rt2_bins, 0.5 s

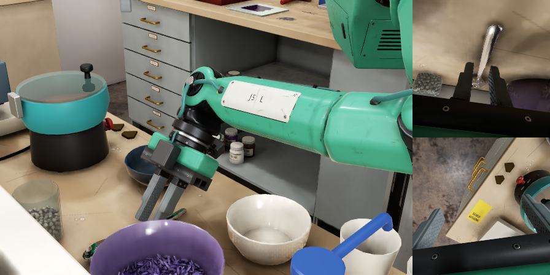R 576 53 267, 0 0 -100, 0 100 0, 110. L 489 463 22, 43 47 -77, -74 67 0, 22. Camera 379 1061 458, 4 -89 -45, -100 -4 0

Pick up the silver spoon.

0 128 128 128 128 128 128 0 131 131 122 132 124 128 204
